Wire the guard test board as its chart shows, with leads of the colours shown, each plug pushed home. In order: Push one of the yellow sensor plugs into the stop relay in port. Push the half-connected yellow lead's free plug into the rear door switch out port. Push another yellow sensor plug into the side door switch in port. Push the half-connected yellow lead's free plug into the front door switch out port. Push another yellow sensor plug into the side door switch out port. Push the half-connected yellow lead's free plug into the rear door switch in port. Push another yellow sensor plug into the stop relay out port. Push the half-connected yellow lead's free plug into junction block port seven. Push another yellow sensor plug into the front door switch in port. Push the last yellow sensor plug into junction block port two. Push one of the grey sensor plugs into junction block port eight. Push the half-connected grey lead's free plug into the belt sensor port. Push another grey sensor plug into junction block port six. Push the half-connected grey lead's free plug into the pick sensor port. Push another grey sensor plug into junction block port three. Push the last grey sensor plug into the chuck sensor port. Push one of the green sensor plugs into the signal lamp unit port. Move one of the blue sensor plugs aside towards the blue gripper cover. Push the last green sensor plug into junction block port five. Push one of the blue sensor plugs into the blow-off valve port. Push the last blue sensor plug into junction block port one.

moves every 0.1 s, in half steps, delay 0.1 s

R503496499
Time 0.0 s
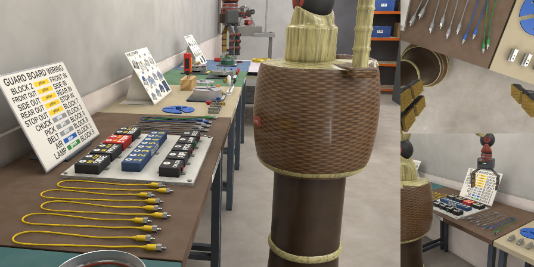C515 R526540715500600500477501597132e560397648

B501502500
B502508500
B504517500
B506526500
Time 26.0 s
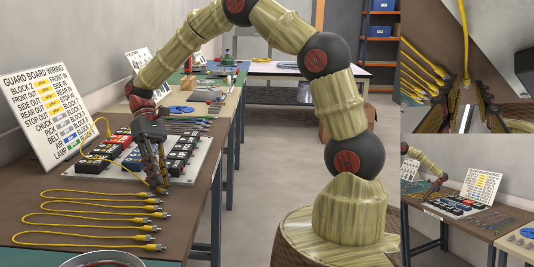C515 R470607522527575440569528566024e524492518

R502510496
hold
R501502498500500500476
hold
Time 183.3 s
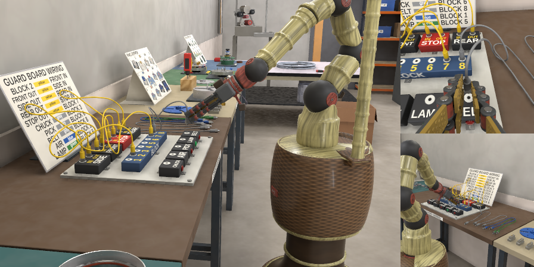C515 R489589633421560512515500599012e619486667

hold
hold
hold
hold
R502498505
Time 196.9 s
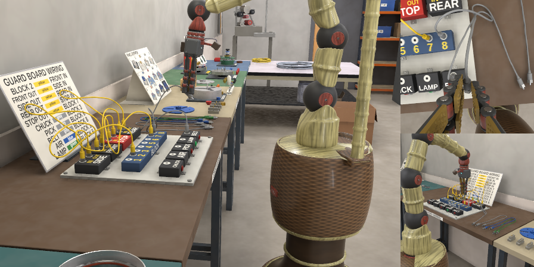C515 R484565646485599498522506597012e594468661

R441492429515502540500
R440498431513500539500
R443504434512498541500
R445510438511496538500
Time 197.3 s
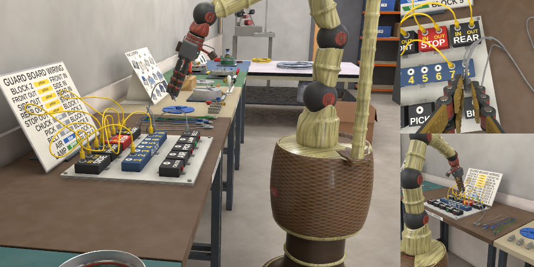C515 R471564631459591508524502597012e595468658

R451516444510494535500
R456520451508494532500
R463528459507494529500
R469532465505494528500
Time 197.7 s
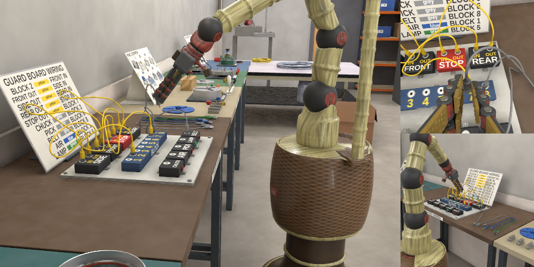C515 R461568619439578512520500598012e591471653

R476538473504494525500
R483542481504494523500
R488548489503494520500
R493554492503494520500
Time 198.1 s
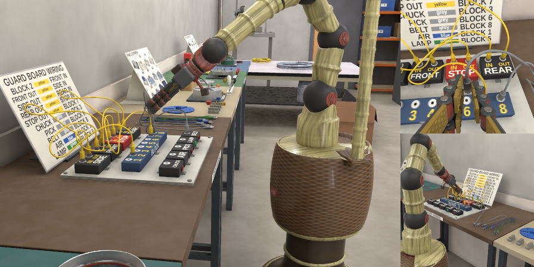C515 R456576613426567512517500599012e588477650

R496562498
R499560502501498507500
R500538504
hold
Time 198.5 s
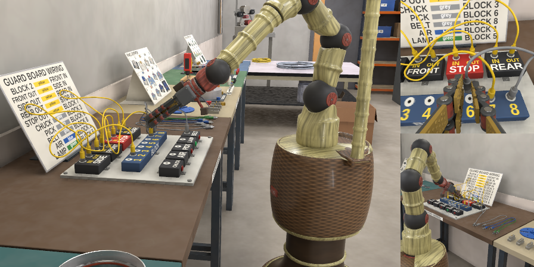C515 R456588612421561511515501599012e585485648

R503498504
hold
hold
hold
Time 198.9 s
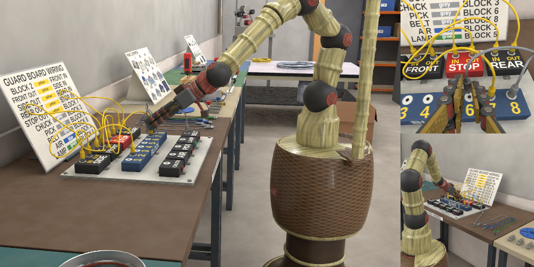C515 R456589612421560511514501599012e585486648

R502498505
R502496508
hold
R501496503
hold
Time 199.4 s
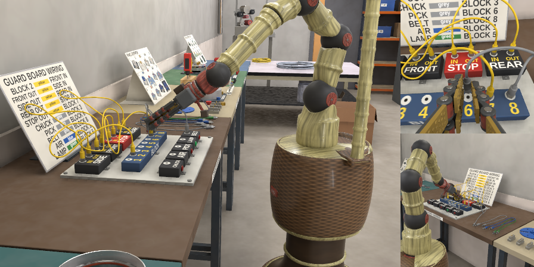C515 R456589613421560511514501599012e585486648

hold
hold
hold
hold
hold
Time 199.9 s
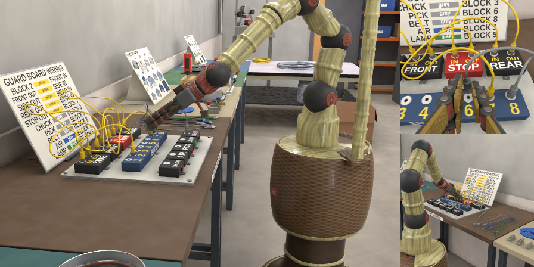C515 R456589613421560511514501599012e585486648

hold
R501510503502500501500e486502492
R502522501
R502524501
